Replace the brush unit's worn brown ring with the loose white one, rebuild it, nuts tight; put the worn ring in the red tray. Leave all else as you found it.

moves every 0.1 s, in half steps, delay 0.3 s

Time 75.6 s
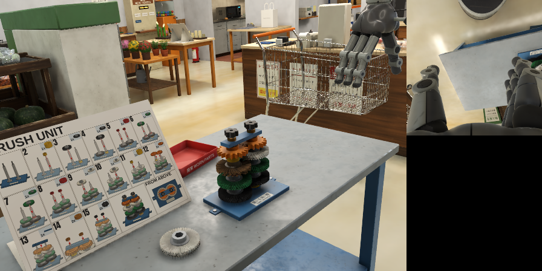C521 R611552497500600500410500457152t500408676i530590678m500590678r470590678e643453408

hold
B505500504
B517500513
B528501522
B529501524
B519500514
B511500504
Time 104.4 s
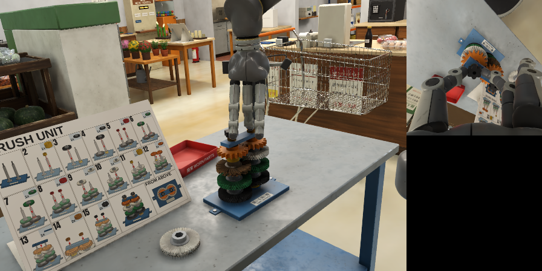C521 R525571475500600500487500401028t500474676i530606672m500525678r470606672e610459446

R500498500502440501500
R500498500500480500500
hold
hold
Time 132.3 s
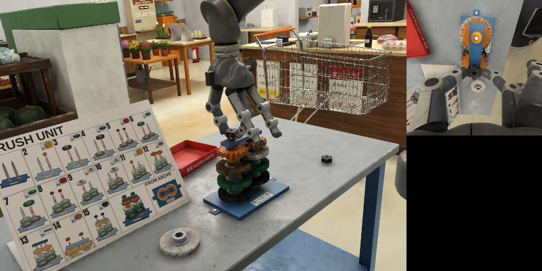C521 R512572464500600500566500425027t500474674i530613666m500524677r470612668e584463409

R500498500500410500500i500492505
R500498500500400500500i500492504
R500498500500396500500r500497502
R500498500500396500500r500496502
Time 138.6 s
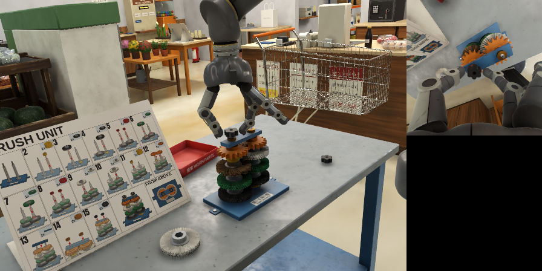C521 R511571464500600499600500506039t500467676i530624657m500530678r470625657e587462416

R500500500500594500500
R501500498500552500500
hold
hold
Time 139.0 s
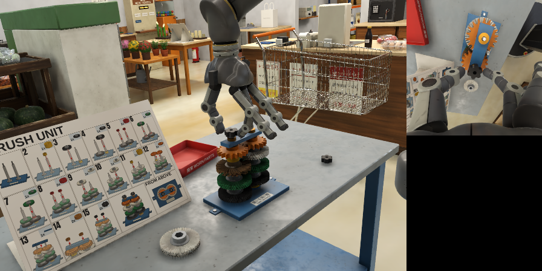C521 R511571464500600500574500433039t500467676i530624657m500530678r470625657e585463410

hold
Rt500505500m500495500
Rt500510500
Rm500495500
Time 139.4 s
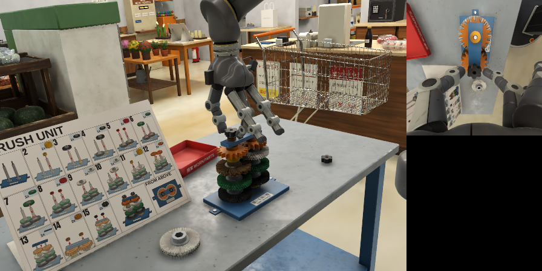C521 R511571464500600500564500423039t500467676i530624657m500530678r470625657e584464408

Rt500504500m500495500
Rm500497499
Rt500506498i500496503m500489496r500498502
Rt500511496i500493506m500481493r500494505
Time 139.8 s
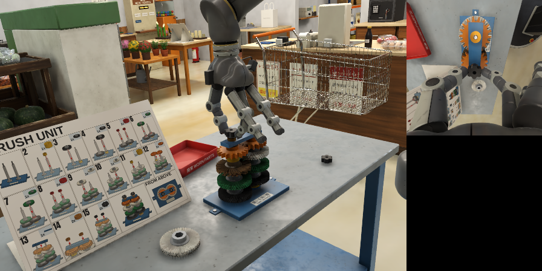C521 R511571464500600500564500424029t500474676i530624657m500526679r470625657e584464408

Rt500514495i500492506m500478492r500492507
Ri500492506r500492506
Rt500514495i500492506r500492506
R502498501500488500500i500492505m500479492r500492506
R502498501500446500500i500492505r500492505
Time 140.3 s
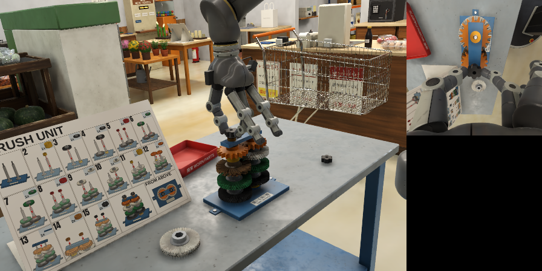C521 R511571464500600500565500424026t500474676i530617662m500524678r470619662e584464408

R500498500500408500500i500492505r500492505
R502498501500396500500i500492504r500493504
R502498501500396500500t500514495i500493504r500492504
R500498500500396500500i500493504r500493504
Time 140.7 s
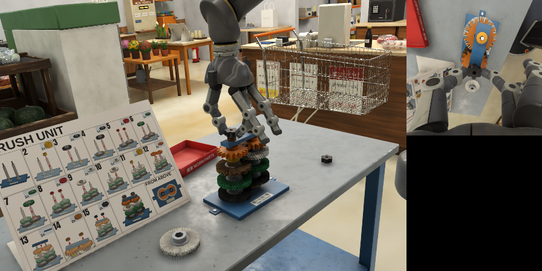C521 R511571464500600500583500444026t500475675i530608669m500524678r470609669e585463410

R500498503500396500500r500494503
R500498503500396500500i500495503r500495502
R502498501499396502500
R502498501499396502500i500497502r500497501
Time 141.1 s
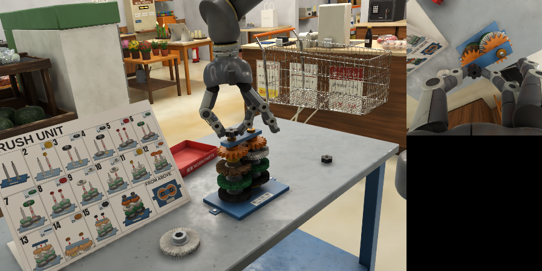C521 R511571463500600500598500521026t500475675i530600674m500524678r470600674e587462415

R499498502500398500500
R499498502500398500500
R499498502500396500500
R499498502500396500500
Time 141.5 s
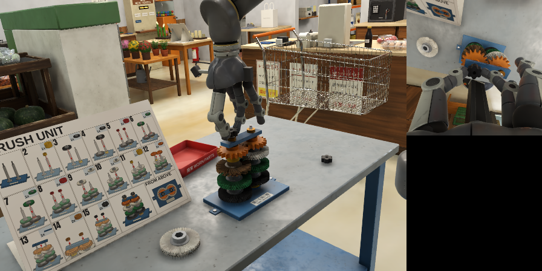C521 R511571463500600500561500579026t500475675i530596676m500524678r470596676e590461420

R499498502500396500500
R499498502500398500500
R499498502500398500500
R499498502498400499500
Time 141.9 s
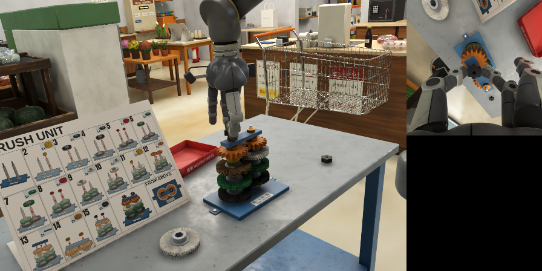C521 R511571463500600500486500599026t500474675i530595677m500524678r470595676e591460424

R499498502498402499500e504500508
R499498502500402500500
R500498500500400500500
R499498502500400500500
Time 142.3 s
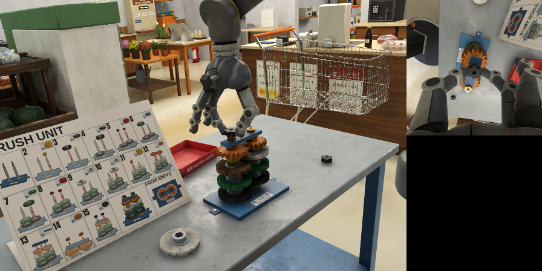C521 R511571464500600500415500552026t500474675i530595677m500523678r470595676e593460427

R499498502500402500500
R500498500500402500500
R500498500498402499500
R499498502498400499500
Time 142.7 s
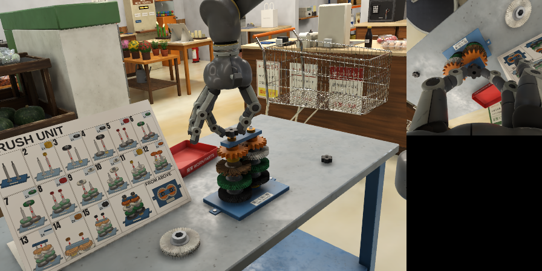C521 R511571464500600500402500479026t500474675i530595677m500524678r470595676e594460429

R499498502500400500500
R500498500500420500500
R500498500500460500500
hold
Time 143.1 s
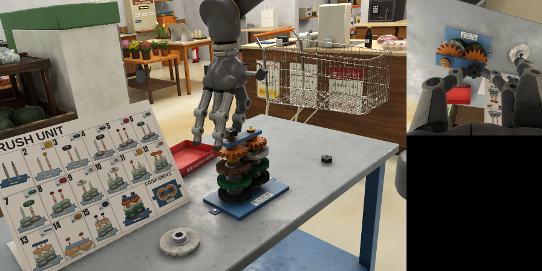C521 R511571464500600500444500417026t500474675i530595677m500524678r470595676e595460433

hold
Rt500512496m500483494
Rt500504499m500493498
Rt500499500m500501500
Rt500498500m500502500
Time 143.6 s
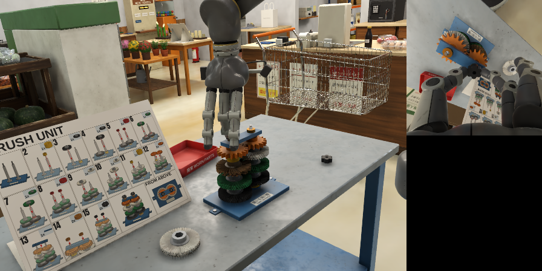C521 R511571464500600500469500405026t500474675i530595677m500524678r470595676e596460435

Rt500497500m500503500
Rt500496500m500503500
Rt500495500i500513493m500504500r500513493
Ri500520488r500517491
Ri500522486r500517490
Ri500516489r500516489
R502500501500504500500i500511491r500513490
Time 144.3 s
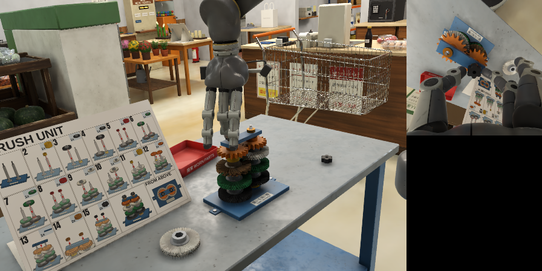C521 R511571464500600500468500405035t500470676i530597676m500528678r470597675e596460435

R502500501500538500500i500507494r500510492
R500500500500578500500
R498500499500596500500i500503498r500503498
R500500500500600500500
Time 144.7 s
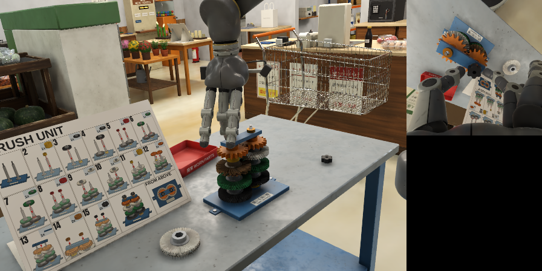C521 R511571464500600500467500406040t500467676i530620661m500530678r470619662e596460435

R502500501500600500500
R502500501500598500500e492498478
R500500500500598500500
R500500497500598500500
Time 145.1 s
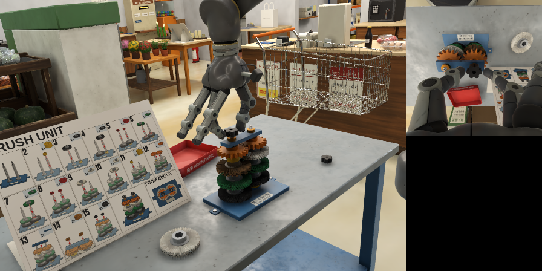C521 R511571464500600500415500447040t500467676i530625657m500530678r470625657e595460432

R500500500500598500500
R502498501500598500500
R501500498500598500500
R501500498500600500500
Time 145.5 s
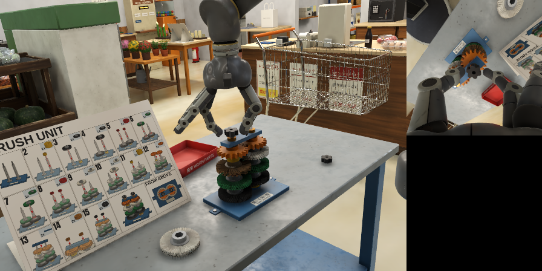C521 R511571464500600500402500520040t500467676i530625657m500530678r470625657e593460428

R500500500500602500500
R500500500500602500500
R500500500500602500500
R500500500500602500500
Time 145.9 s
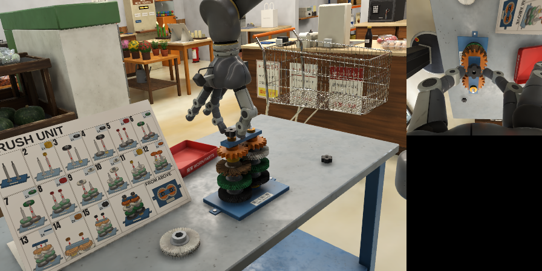C521 R511571464500600500443500582040t500467676i530625657m500530678r470625657e592460425

R500498500502604501500
R500498500500604500500
R500500500500602500500
R500502500500602500500
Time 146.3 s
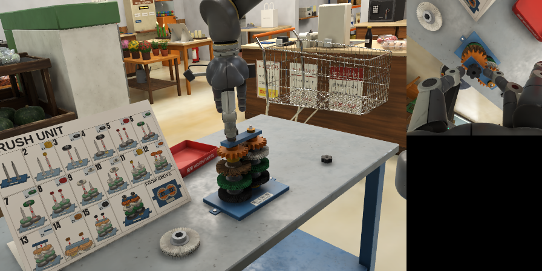C521 R511571464500600500519500598040t500467676i530625657m500530678r470625657e591460422

R500500500501602498500e487506474
R500500500501604498500
R498500499500604500500
R500500500500602500500
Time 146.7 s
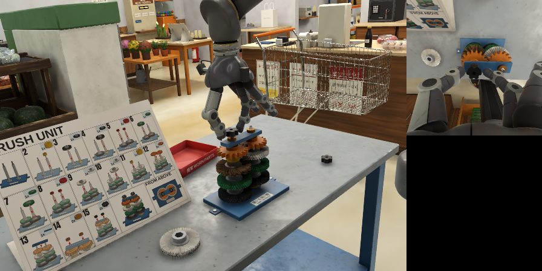C521 R511571464500600500583500555040t500467676i530625657m500530678r470625657e589461419

R502500501500604500500
R500500500500606500500
R500500500501596498500
R500500500501556498500
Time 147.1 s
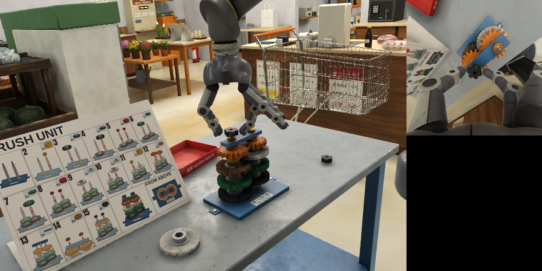C521 R511571464500600500598500479040t500467676i530625657m500530678r470625657e586462413

R500500500
hold
hold
R501500498500500500500
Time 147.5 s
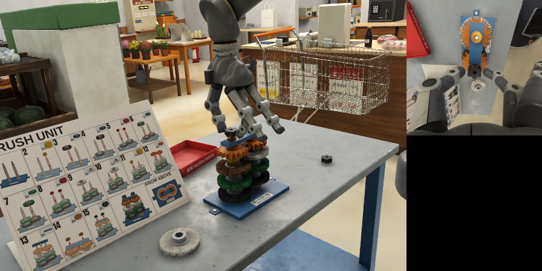C521 R511571464500600500564500423040t500467676i530625657m500530678r470625657e584464409

Rt500501500m500499500
Rt500509500m500495500
Rt500510500
Rt500505500m500495500
Rt500501500m500495500
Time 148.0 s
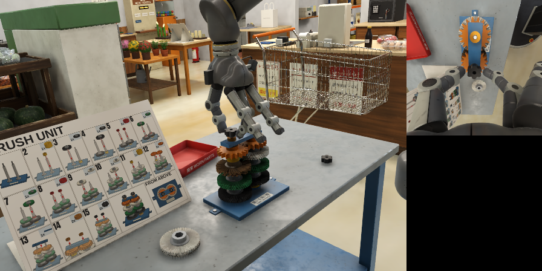C521 R511571464500600500564500423040t500467676i530625657m500530678r470625657e584464409

Rt500502499m500498499
Rt500508498i500498502m500490497r500498502
Rt500514496i500494505m500483494r500494505
Rt500516494i500491507m500479492r500492507
Ri500492507r500492506
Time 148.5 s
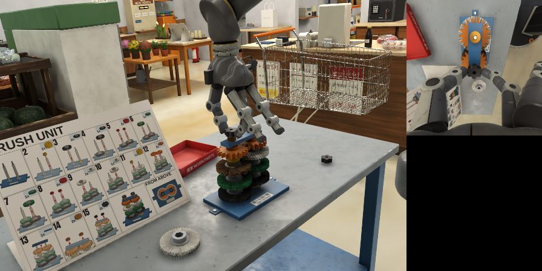C521 R511571464500600500564500423029t500473676i530625657m500525678r470625657e584464409

Ri500492506m500479492r500492506
R500498500500470500500t500515495i500492506r500492506
R502498501500426500500i500492505r500492505
R502498501499400502500i500492505r500492505
